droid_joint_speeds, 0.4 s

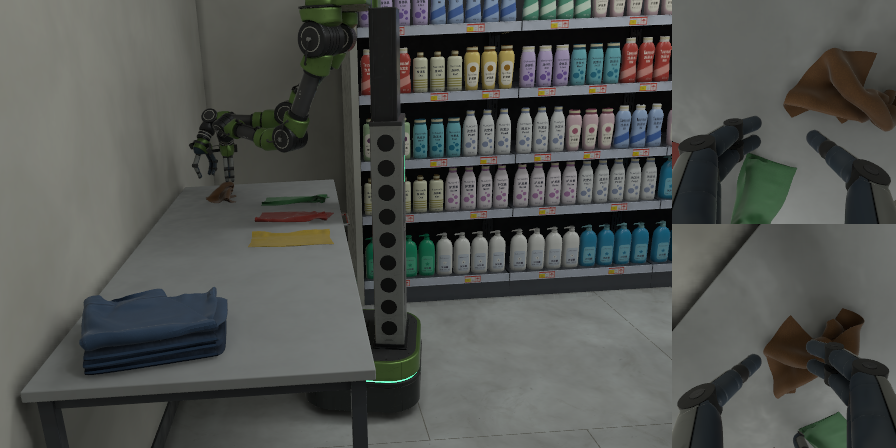R joints 1 33 60 37 -77 111, 694 -165 917, -1 0 -100, -42 -91 1, 49, tips 0 -34 146, 12 32 147, -12 32 147. L joints -28 21 80 27 -71 135, 558 -86 920, 0 0 -100, 33 -94 0, 49, tips 0 34 146, 12 -33 147, -12 -33 147. Torso joints 713. Base. Camera -285 2260 1452, 16 -94 -30, -99 -15 -4

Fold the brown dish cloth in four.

[0.03, -0.04, -0.20, 0.05, 0.20, -0.15, 0.67, 0.000, 0.007, -0.001, 0.000, -0.004, -0.001, 0.000, -0.004, -0.001, 0.00, 0.00, 0.00, 0.00, 0.00, 0.00, 0.61, 0.000, 0.000, 0.000, 0.000, 0.000, 0.000, 0.000, 0.000, 0.000, 0.000, 0.000, 0.000, 0.000]
